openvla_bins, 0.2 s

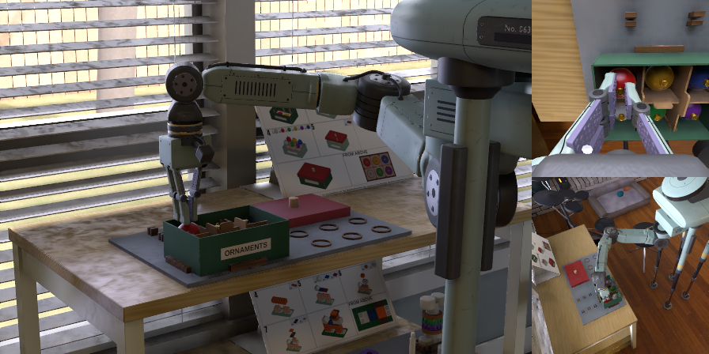R -147 66 1659, 0 97 24, 83 -14 54, 10. Base. Camera 558, 0 -97 -24

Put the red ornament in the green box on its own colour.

129 140 131 128 128 128 17 128 128 128
